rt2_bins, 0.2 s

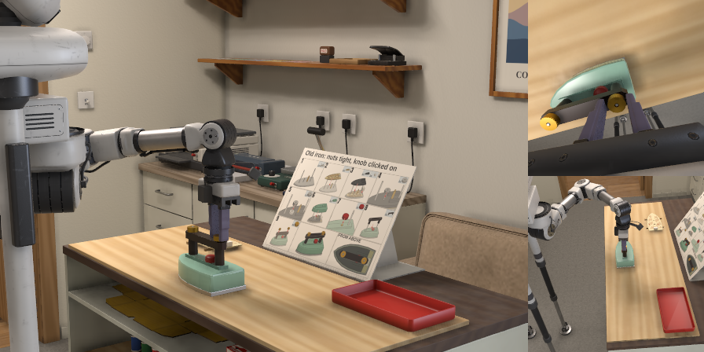R 628 7 139, -1 -1 -100, -9 -100 1, 32. Base. Camera -355 -1483 580, 59 79 -17, 80 -60 0

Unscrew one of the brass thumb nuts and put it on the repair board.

0 128 128 128 128 128 65 219 128 128 128
